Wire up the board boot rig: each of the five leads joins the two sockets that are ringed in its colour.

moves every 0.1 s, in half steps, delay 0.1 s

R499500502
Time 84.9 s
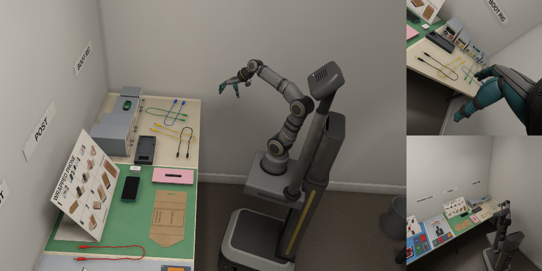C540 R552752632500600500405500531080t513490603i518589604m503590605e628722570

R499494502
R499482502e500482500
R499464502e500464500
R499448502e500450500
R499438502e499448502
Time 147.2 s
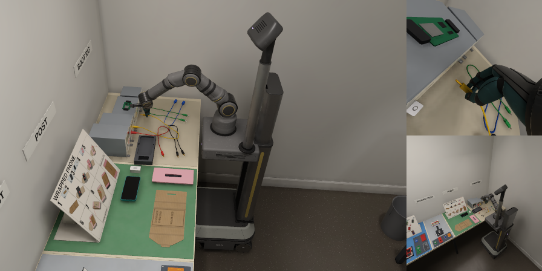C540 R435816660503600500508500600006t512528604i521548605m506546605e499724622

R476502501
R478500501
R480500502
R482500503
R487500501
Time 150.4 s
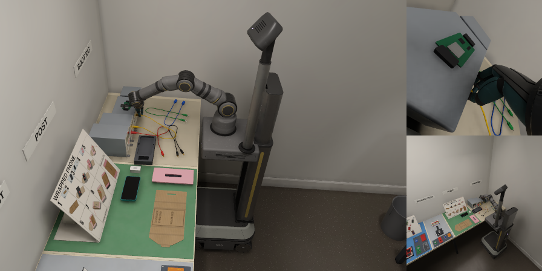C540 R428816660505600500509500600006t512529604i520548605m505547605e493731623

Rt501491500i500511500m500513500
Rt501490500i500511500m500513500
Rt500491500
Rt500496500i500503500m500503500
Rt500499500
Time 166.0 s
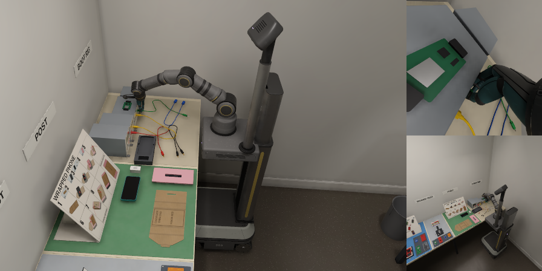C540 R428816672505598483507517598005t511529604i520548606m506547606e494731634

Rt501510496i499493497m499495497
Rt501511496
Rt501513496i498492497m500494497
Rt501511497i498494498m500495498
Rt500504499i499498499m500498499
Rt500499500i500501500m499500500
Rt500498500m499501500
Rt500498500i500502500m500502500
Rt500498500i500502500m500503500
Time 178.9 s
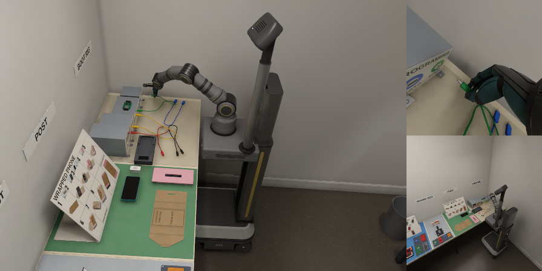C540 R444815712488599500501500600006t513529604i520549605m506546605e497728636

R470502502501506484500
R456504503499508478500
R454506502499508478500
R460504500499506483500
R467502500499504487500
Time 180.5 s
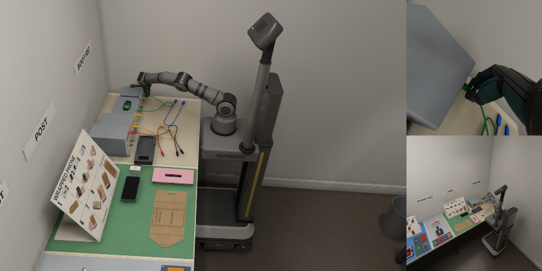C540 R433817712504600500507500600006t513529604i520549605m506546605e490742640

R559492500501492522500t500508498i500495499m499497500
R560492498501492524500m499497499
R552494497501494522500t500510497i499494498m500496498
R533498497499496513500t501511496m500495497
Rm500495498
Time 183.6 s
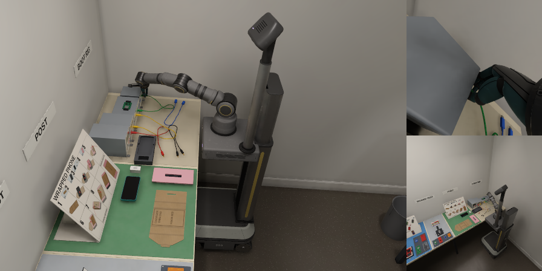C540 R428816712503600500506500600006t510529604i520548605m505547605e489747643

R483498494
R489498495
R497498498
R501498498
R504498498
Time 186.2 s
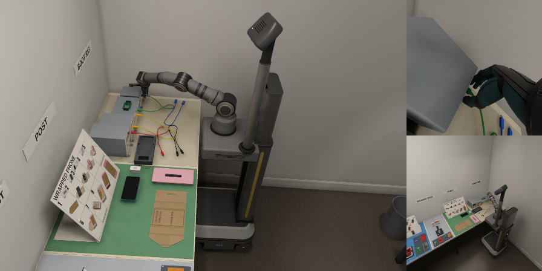C540 R429814712502600500505500600028t513519604i520560606m506560605e490742641

R540450500501500513500
R542456498500500514500
R536466499500500512500
R522480499500500507500
R510490499
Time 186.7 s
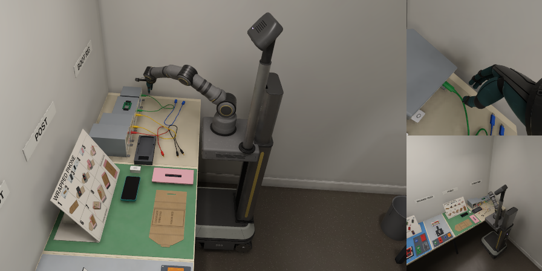C540 R437805712492600501505500600028t513519604i520560606m506560605e496729636

hold
hold
hold
R523502501500510500500t500497500i500502499m500502500
R550502499500520500500
R587504498500534500500i500502500e517472480
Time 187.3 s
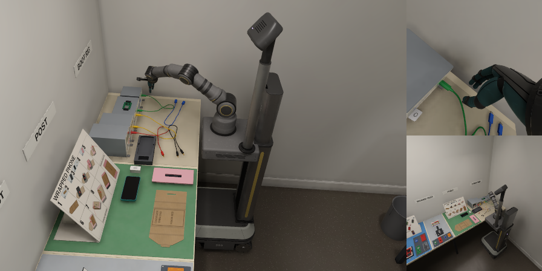C540 R440805712492600501510500599031t513518604i520561605m506561605e497728635

R612506495499544497500
R633508496498554496500
R638512495498564496500
R615514497498570496500
R584518498499574494500
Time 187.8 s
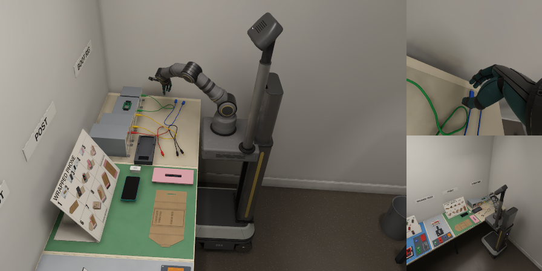C540 R467807711494600503550501587033t513517604i520562605m506562605e500722630

R548522499497576493500
R528524501496576495500
R518524502495576497500
R516524501497574498500
R514522500497568498500
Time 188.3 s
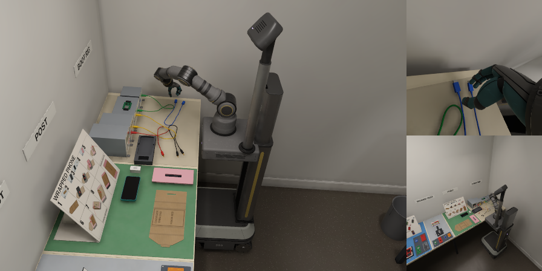C540 R475812711499600502590500545033t513517604i520562605m506562605e494733637

R513520499497560498500
R510514499497548498500
R507510500498536499500
R504506500
R502502501499508502500
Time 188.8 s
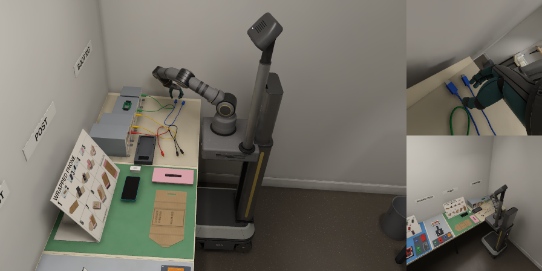C540 R477816711500600501599499511033t513517604i520562605m506562605e492740644

hold
hold
R499518509500504500500
R500536519500508500500
R498548525498508499500
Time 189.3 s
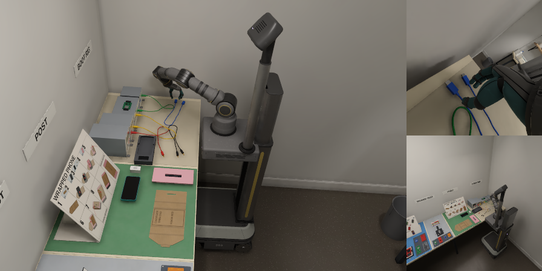C540 R477820713500600500600500507033t513517604i520562605m506562605e492742646

R498548522498508499500
R499540513
R500532507
R501520503
hold
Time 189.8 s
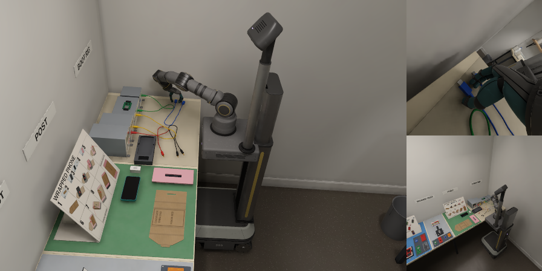C540 R477827715501600500600499504032t512517604i520562605m506562605e491750651

hold
hold
Rt500505500i500495500m500495500
R500502500500500500500
Ri500494500m500495500
Rt500505500i500494500m500495500
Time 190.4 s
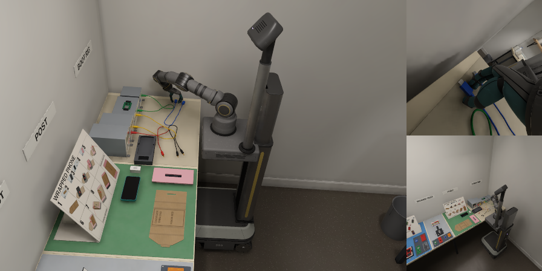C540 R477827715500600500600500504024t512520604i520558606m506557605e491750651

Ri500494500m500495500
R498504499t500504500i500494500m500495500
Rt500504500i500493499m500495500
Rt500504500i500493499m500495500
Rt500499500m500495500
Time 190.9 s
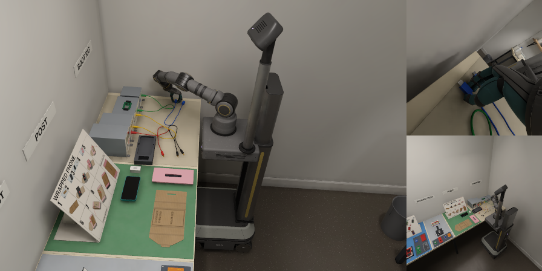C540 R478827715500600500600500504013t512524605i521551606m506550606e491750651

Rt501503499i499498499m500499499
Rt501510497i498496498m499497498
Rt502516495i498494498m499496497
Rm499495498
Rt502513496i499493498m500495498
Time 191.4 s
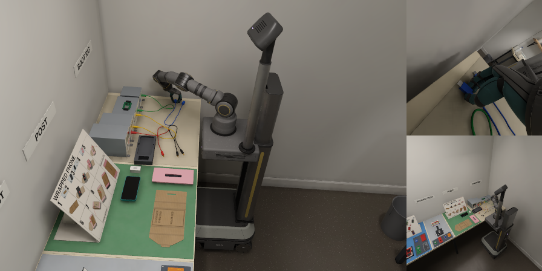C540 R477827715500600500600500504010t512527604i520551605m505548604e491750651

hold
hold
R496480495500496500500
R488454490500490500500
R478416482500480500500t502510498m500498499
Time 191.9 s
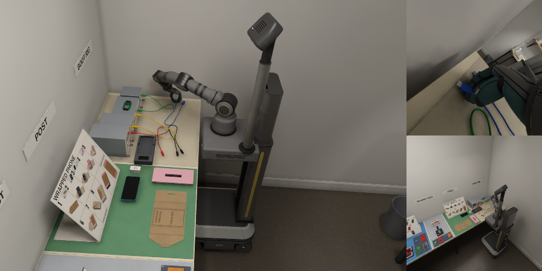C540 R476824715500600500600500507010t512527604i521551605m505548604e491748650

R470396472503470499500t502507498i498494498m500499499
R461408461504452498500
R453436454506438499500t502508498m500498499
R448468451506428499500
R448486451506424499500
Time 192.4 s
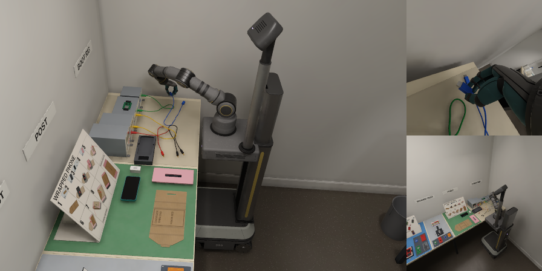C540 R467807705500600504588498548010t512527604i520551606m505548604e493734635

R448496451506424499500i499493498
R450498452507424500500
R449500454506424502500
R451500455505424503500
R451500455505424503500
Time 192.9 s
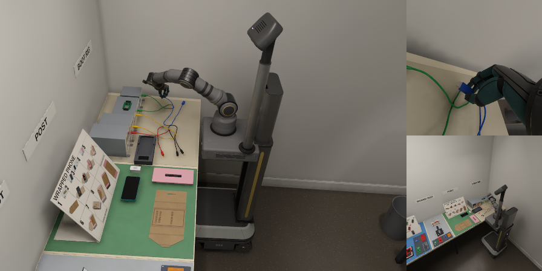C540 R456807696497600507551496586010t512526604i520551606m505548604e498725621

R452502453505426503500m500499500
R448516451504434505500
R448530451502444504500
R455540460501462503500m500498499
R465542469501476503500
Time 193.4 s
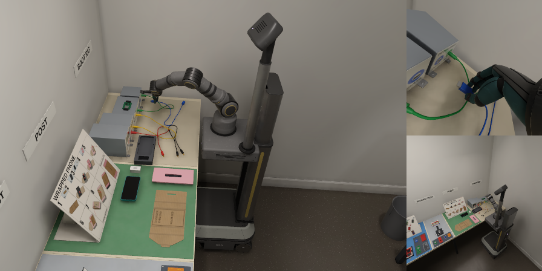C540 R445811685491599507506493600010t512527604i520551606m505548605e501722615

R480530483
R491514492
R498502499500500500500
R500500500
hold
R497500501
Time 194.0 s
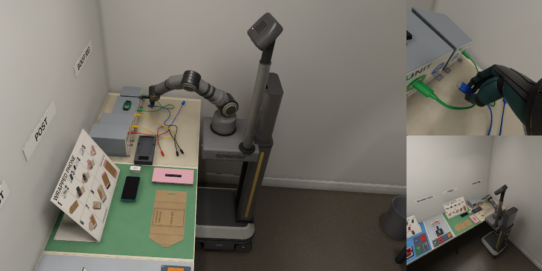C540 R443815683490599507502493600010t512527604i520551606m505548604e500725613

R485502502500506496500
R471502501501514491500
R460504500501520487500
R457506501501522487500
R460506500500520488500
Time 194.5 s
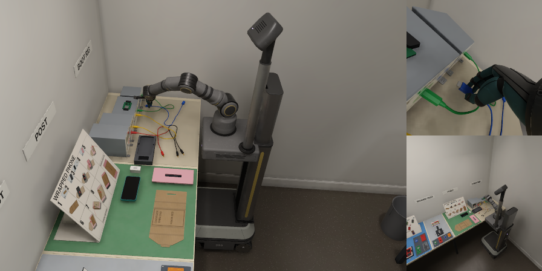C540 R437815683497600508511492599010t512527604i520551606m505548604e495731616

R464504501499514490500t503510497i498492497
R472502499499508494500t503511497i498491497m500497499
R477502499t503510497i499492497m500498499
R481500500t502508498i499493498m500499500
R483500501
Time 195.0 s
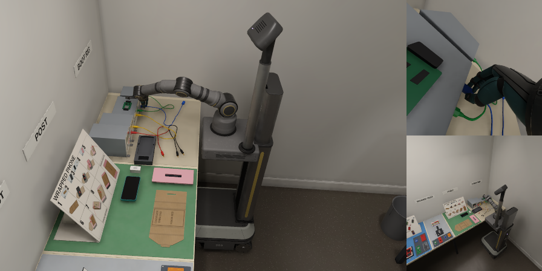C540 R430816683502600508518492598010t512527604i521551605m505548604e490738619

R487498501
hold
Rt503508498i498493497m500498499
Rt504509497i498492497m500497499
Rt504511497i498491497
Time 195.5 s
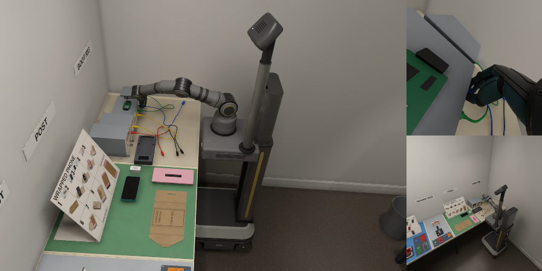C540 R429816683502600508518492598010t511527604i520551605m505549605e490739620

Rt504514495i498490496m500495497
R494500498t505515495i498489496m500494497
R488502497t505517494i498488495m499493497
R484502495
R483500494
R481500493
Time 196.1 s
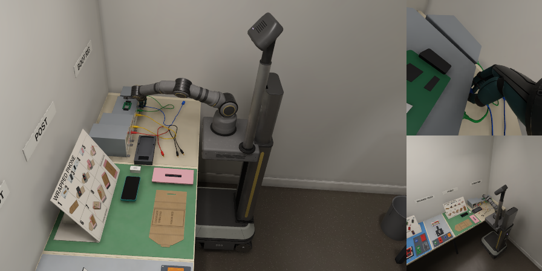C540 R428816683502600508518492598009t511528604i520551605m504548605e489740620

R479500492
R478500491
R478500491
R478500491t504516494i499488496m501492496
hold
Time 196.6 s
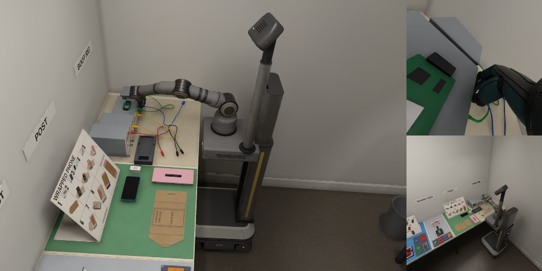C540 R427816682503600508519491598009t510529603i520552606m504550605e488742621

R489500495
R496500500
R502500501
R505500503
hold
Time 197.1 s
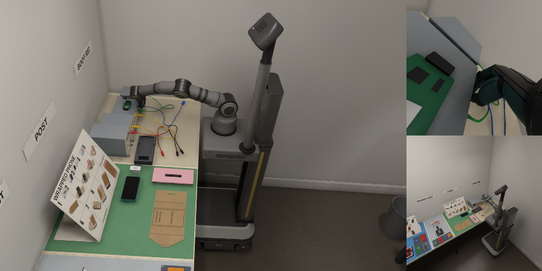C540 R428816682502600508518492598009t511529603i521552606m506549605e489740620

hold
R502500501500500500500t502513496i497490497m499494498
Rt501511497i497492498m499495499
hold
Rt501509497i499494498m500497498
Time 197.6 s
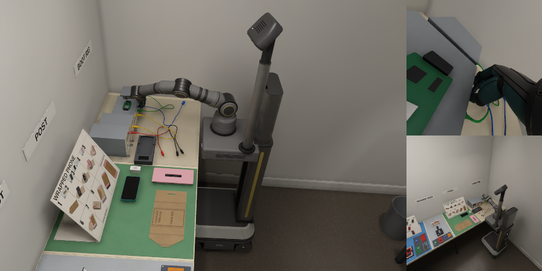C540 R428816682502600508518492598009t512528604i520552606m505548605e489740620

Rt501503499i500498499m500499499
Rt500499500i501500500m500501500
Rt500499500i500501500m500501500
Rt500499500i500502500m500502500
Rt500498500i500503500m500503500
Rt500494500i500506500m500507500
Rt501490500i499509499m500511500
Rt501493500i499506499
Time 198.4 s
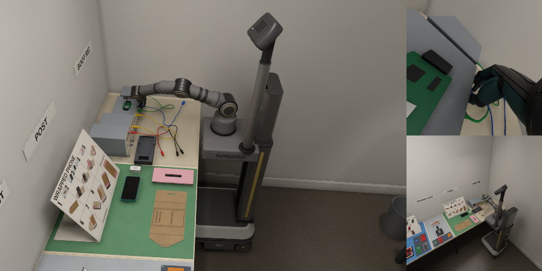C540 R428816682502600508518492598024t512521604i521559606m505557605e489740620

hold
hold
hold
R500498500
R504484500
R513468501501500503500
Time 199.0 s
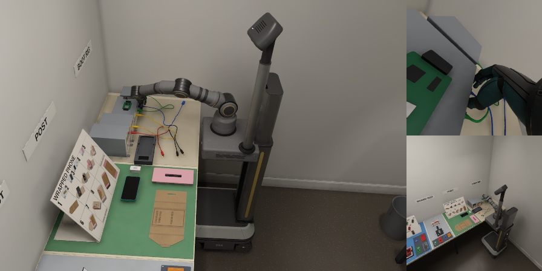C540 R428816682502600508518492598032t512517604i520562605m505562605e490739620

R528454501502500508500
R540452500503498514500
R543456499503498514500
R536466499501500513500
R522480499
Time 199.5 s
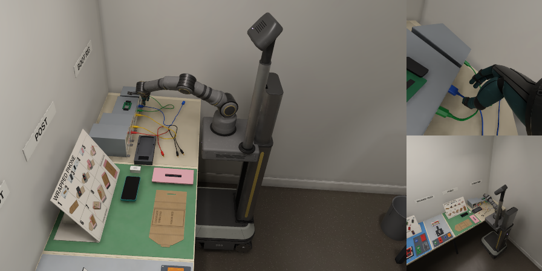C540 R435807682494599510518491598032t512517604i520562605m505562605e497728615

R509492501501500503500
hold
hold
R500500500
R503500502
R520502510500504500500
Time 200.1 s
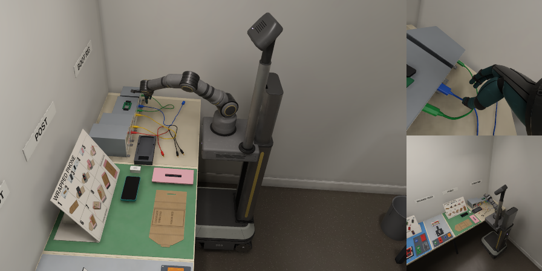C540 R437805682492599510518491598032t512517604i520562605m505562605e498726615

R539504520500512500500
R554504527498528499500e504490512
R562502530497544498500
R564500533495558497500
R569500534494566498500
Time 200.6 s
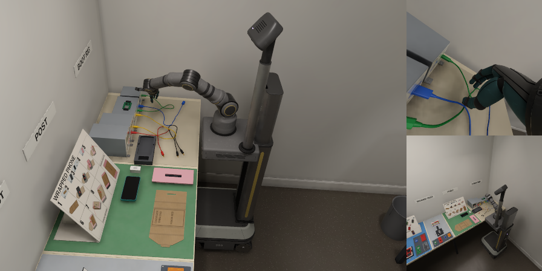C540 R448806688495599510540493591032t512517604i520562605m505562605e498725617

R570498535494570498500
R572498536494572498500
R572500536494572498500
R572500536493570500500
R572500536493570500500
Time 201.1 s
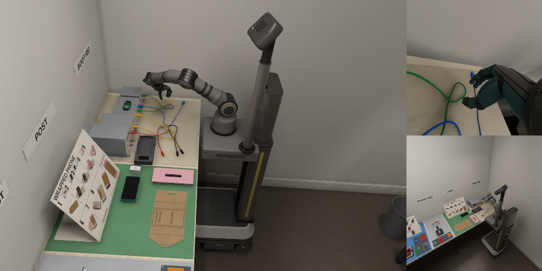C540 R466806696500600506585497553032t512517604i520562605m505562605e495728625

R572498536493570500500
R574502537494572501500
R574506537493568503500
R575526535496558502500
R571546533496544502500
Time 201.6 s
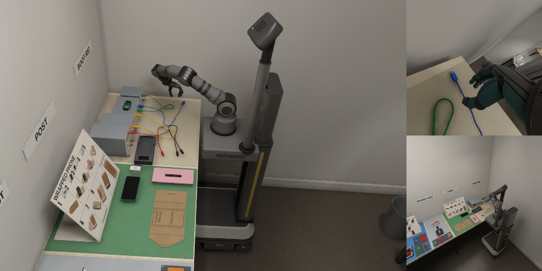C540 R480807703500600501600499508032t512517604i520562605m505562605e494732637

R558552527497530501500
R542546519497518501500
R523528512
hold
hold
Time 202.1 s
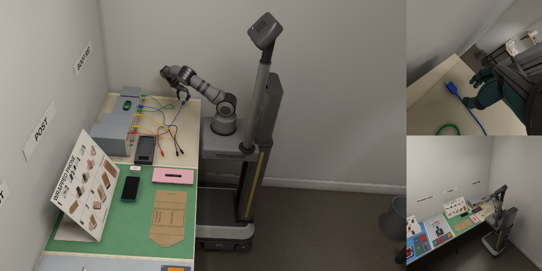C540 R489816708500600500600500494032t512517604i520562605m505562605e494735643

hold
R500518507502502501500
R501536517
R502546523502504501500
R502546523
R500540514500502500500
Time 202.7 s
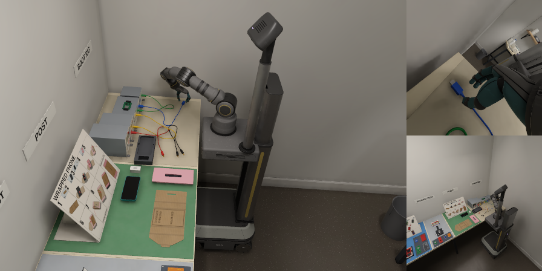C540 R489823711500600500600500492032t512517604i520562605m505562605e493740647

R500532507
R499518502
hold
R500502500
Rt500499501
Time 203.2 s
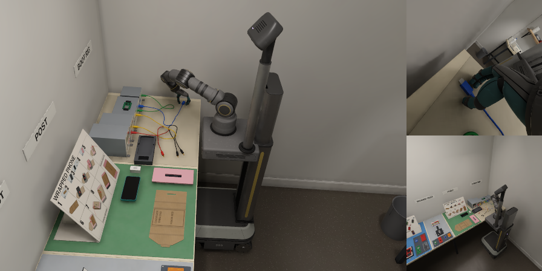C540 R489827712500600500600500491032t512517604i520562605m505562605e492743648

Rm500501501
Rt500502500i500498500m500498500
Rt500505500i500496500m500495500
Ri500496500
Ri500496500m500496500
Rt500506500i500496500m500495500
Ri500496500
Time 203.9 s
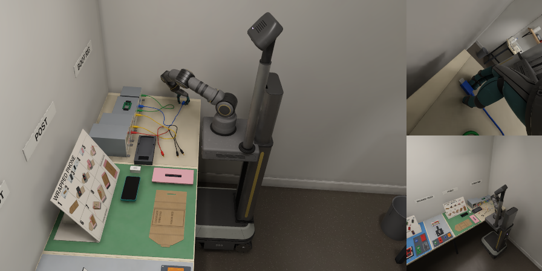C540 R489827712499600501600501492024t512520605i520556605m505556605e492743648

Rt500506499i500496500m500495500
Rt501507499i500496500m500495500
Ri500496500m500495500
Ri500495500m500495500
Rt500499500i500501500m500495500
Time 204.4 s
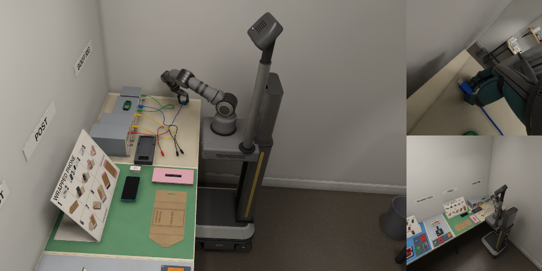C540 R489827712499600500600501491013t513524605i521551606m505548605e492743648

Rt500504499i499499499m500499499
Rt501510498i499497499m500498499
Rt501514496i499493498m500496497
Rt502514496i499493498
Ri499492498m499494497
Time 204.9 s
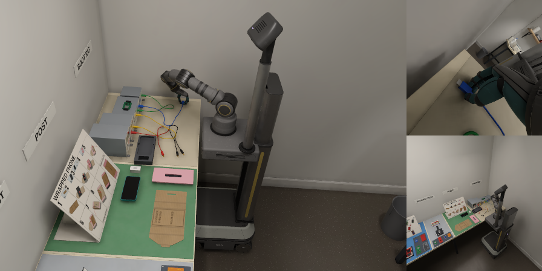C540 R489827712500600500600500491009t512526604i520551605m505546604e492743648

Rt502513496m499495498
hold
Rt502514496
hold
R500500500
R494482498500496500500
R486456496501490498500
R475424494501482498500
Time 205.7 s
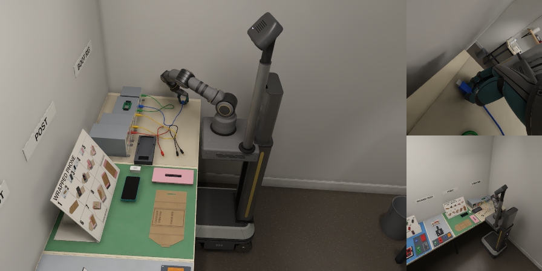C540 R488824712500600501600500494009t512527604i520551606m505546604e492741647

R466404490503474499500
R455410486503458499500
R444430484504442498500
R438460482505432496500
R438482482506428499500
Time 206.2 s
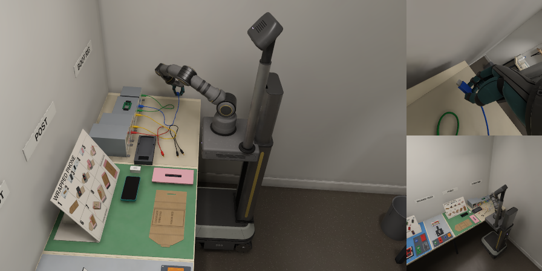C540 R478807709500600503596499528009t512527604i520551606m505546604e494732637

R440496483506428499500
R442500483506426499500
R441500484506426502500
R442500483506428502500
R441498484506428502500
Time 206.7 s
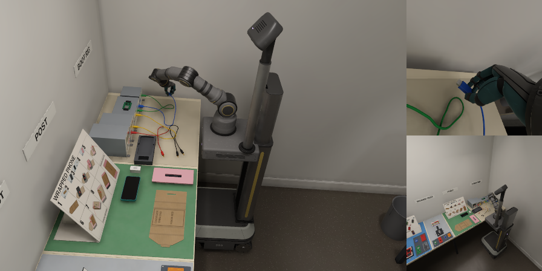C540 R464807705497600508562496578009t512527604i520551606m505546604e497726627

R441500484506428502500
R441500484503428502500
R441502484502430504500
R440516483502438504500
R438532482502448504500
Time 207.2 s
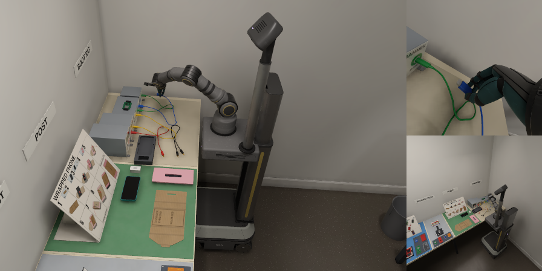C540 R450808701491599507514494599009t512527604i520551606m505546604e500722623

R445542486503464502500
R457540489501478503500
R474526496
R489512498
hold
